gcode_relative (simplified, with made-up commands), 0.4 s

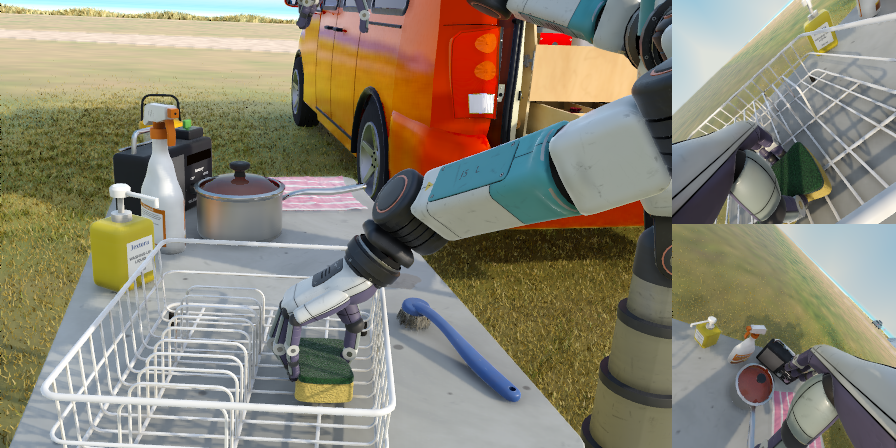R 585 -106 416, 0 0 -100, 100 0 0, 93, tips 15 -10 122, 21 103 119, 4 105 123, -13 105 119, -28 101 98. L 436 391 47, 0 0 -100, -96 -27 0, 43, tips 18 -14 123, 21 -73 123, 4 -71 123, -13 -67 120, -28 -67 108. Camera 221 1053 445, 27 -91 -31, -95 -29 4

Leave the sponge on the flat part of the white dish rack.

T2 G91 G1 X0.0 Y0.0 Z0.0 A0.0 B0.0 C0.0 S55.1
T2 M100 (thumb) -0.8 12.4 1.1
T2 M100 (index) 0.0 -16.4 0.9
T2 M100 (middle) -0.2 -17.0 1.7
T2 M100 (ring) -0.5 -17.5 2.1
T2 M100 (little) -0.1 -14.5 -1.0
